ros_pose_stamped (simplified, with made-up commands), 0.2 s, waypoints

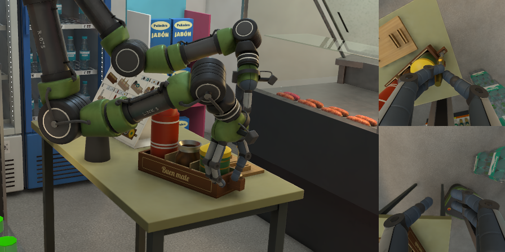R 504 -350 206, 0 0 -100, -86 -51 0, 32, tips 0 -25 145, 12 24 146, -12 24 146. L 616 13 242, -2 3 -100, -5 -100 -3, 0, tips 0 9 145, 12 -4 146, -12 -12 146. Base. Camera 250 -1530 666, 13 95 -28, 99 -12 5
right_pose: {position: {x: 0.5035, y: -0.3500, z: 0.2057}, orientation: {x: -0.870, y: 0.492, z: 0.002, w: 0.002}}
right_gripper: {position: 0.0317}
right_thumb: {thumb_x: 0.0000, thumb_y: -0.0248, thumb_z: 0.1455}
right_index: {index_x: 0.0115, index_y: 0.0240, index_z: 0.1464}
right_middle: {middle_x: -0.0115, middle_y: 0.0239, middle_z: 0.1463}
left_pose: {position: {x: 0.6162, y: 0.0130, z: 0.2419}, orientation: {x: -1.000, y: 0.024, z: 0.012, w: 0.016}}
left_gripper: {position: 0.0000}
left_thumb: {thumb_x: 0.0000, thumb_y: 0.0087, thumb_z: 0.1448}
left_index: {index_x: 0.0115, index_y: -0.0041, index_z: 0.1456}
left_middle: {middle_x: -0.0115, middle_y: -0.0116, middle_z: 0.1457}
base: {forward: 0.0000, left: 0.0000, turn_left: 0.000}

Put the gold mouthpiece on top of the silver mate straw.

right_pose: {position: {x: 0.5036, y: -0.3500, z: 0.2057}, orientation: {x: -0.870, y: 0.493, z: 0.002, w: 0.002}}
right_gripper: {position: 0.0315}
right_thumb: {thumb_x: 0.0000, thumb_y: -0.0247, thumb_z: 0.1447}
right_index: {index_x: 0.0115, index_y: 0.0232, index_z: 0.1460}
right_middle: {middle_x: -0.0115, middle_y: 0.0240, middle_z: 0.1462}
left_pose: {position: {x: 0.6157, y: 0.0134, z: 0.2398}, orientation: {x: -0.999, y: 0.024, z: 0.013, w: 0.016}}
left_gripper: {position: 0.0040}
left_thumb: {thumb_x: 0.0000, thumb_y: 0.0117, thumb_z: 0.1448}
left_index: {index_x: 0.0115, index_y: -0.0071, index_z: 0.1456}
left_middle: {middle_x: -0.0115, middle_y: -0.0136, middle_z: 0.1457}
base: {forward: 0.0000, left: 0.0001, turn_left: 0.000}
